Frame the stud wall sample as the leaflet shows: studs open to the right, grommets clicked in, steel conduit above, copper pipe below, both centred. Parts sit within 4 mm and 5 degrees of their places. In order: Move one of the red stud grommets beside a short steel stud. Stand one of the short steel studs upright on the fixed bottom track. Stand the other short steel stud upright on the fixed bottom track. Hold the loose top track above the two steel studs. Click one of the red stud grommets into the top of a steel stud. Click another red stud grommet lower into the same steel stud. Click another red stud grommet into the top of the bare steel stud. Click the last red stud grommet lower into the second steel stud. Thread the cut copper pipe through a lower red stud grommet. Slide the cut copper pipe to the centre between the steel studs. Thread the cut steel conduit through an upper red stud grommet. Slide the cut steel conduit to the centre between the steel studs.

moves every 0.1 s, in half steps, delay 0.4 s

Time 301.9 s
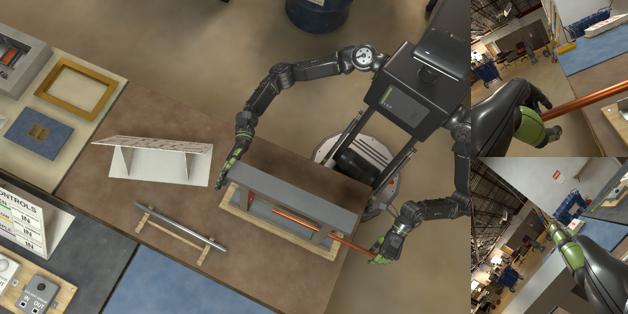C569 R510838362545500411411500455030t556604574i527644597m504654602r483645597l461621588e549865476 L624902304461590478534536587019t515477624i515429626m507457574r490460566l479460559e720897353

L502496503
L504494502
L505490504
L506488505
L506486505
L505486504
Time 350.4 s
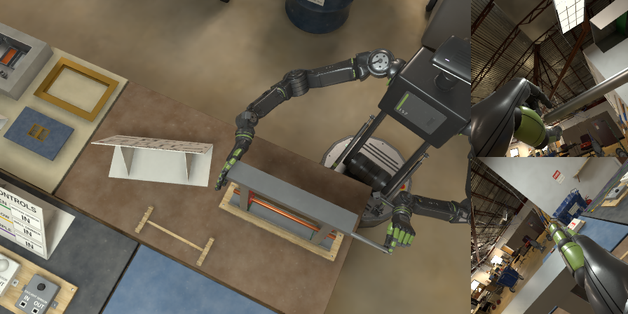C569 R510839362545500411411500455030t556604574i527644597m504654602r483645597l461621588e562863467 L626864304454518413504598518021t515478624i515428625m506457574r490460566l479460559e726896343

hold
Lt500496500i500503500
hold
Lt500496500i500503500
Lt499496500i499503500
Li499503500
Lt500497500i500504500
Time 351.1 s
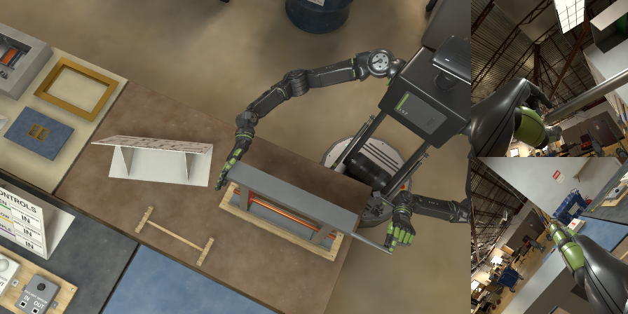C569 R510839362545500411411500455030t556604574i527644597m504654602r483645597l461621588e562863467 L627864305454518413504598518020t515477624i515429625m506457574r490460566l479460559e726896343

Lt500496500i500504500
Li500504500
Lt500497500i500504500
Lt500496500i500504500
Li500505500
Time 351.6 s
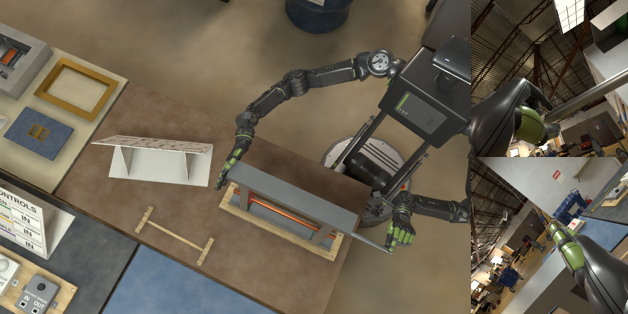C569 R510839362545500411411500455030t556604574i527644597m504654602r483645597l461621588e562863467 L627864305454518413504598518012t515472624i515433625m506457574r490460566l479460559e726896343

Lt500499500i500501500
Lt501492497i502510497m500500499r500500499l500500499
Lt502482493i503518493m500500497r500500497l500500497
Lt503477491i504523491
Lm500500497r500500497
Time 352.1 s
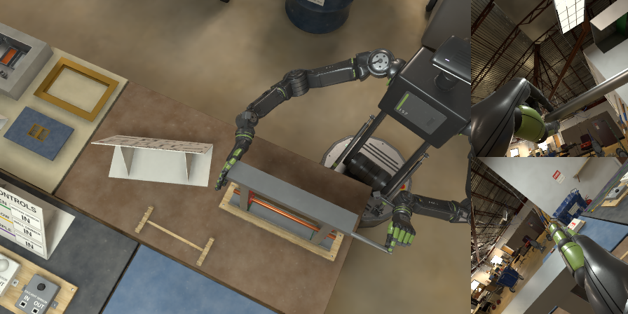C569 R510839362545500411411500455030t556604574i527644597m504654602r483645597l461621588e562863467 L627864305454518413504598518006t515468625i515438626m506456574r490460566l479460559e726896343

Lt503478492i504522491m500500497r500500497l501500498
Lm500500497l501499498
Lm500500497r500500497l501499498
Lt501478491m500500497r500500497l500500498
hold
L501500502m500500497r500499497l500500498
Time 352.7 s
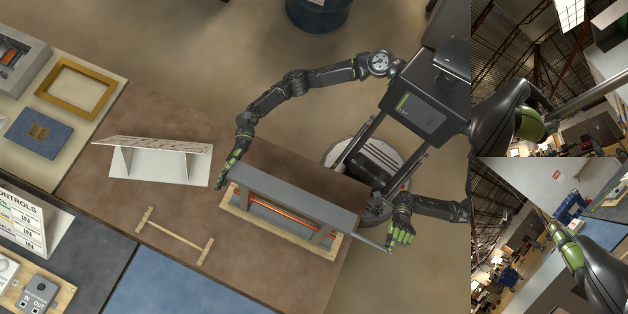C569 R510839362545500411411500455030t556604574i527644597m504654602r483645597l461621588e562863467 L627864305454518413504598518004t516466624i517439625m506456570r490460562l479460556e726896343

hold
hold
Li501523490m500499498r499499499l500499499
hold
hold
